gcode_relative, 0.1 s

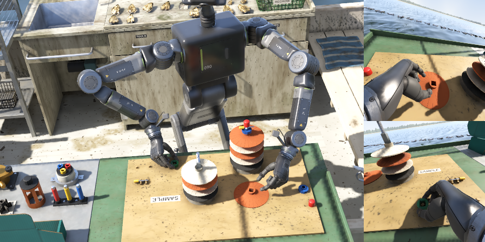R 294 -305 24, 43 52 -74, 78 -63 1, 17, tips 16 23 125, 15 67 126, 6 44 74, -10 40 66, -21 39 59. L 586 -39 64, -18 -74 -65, -97 24 0, 24, tips 15 -20 124, 15 -74 125, 7 -43 75, -10 -41 66, -21 -39 60. Base. Camera 1807 -693 1538, -74 22 -64, 34 94 -8

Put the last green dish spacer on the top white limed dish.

T1 G91 G1 X-0.4 Y-0.1 Z1.3 A0.0 B0.0 C0.0 S1.6
T1 M100 (thumb) 0.1 1.4 -0.6
T1 M100 (index) 0.1 -1.1 -0.6
T2 G91 G1 X0.0 Y0.0 Z0.0 A0.0 B0.0 C0.0 S24.1
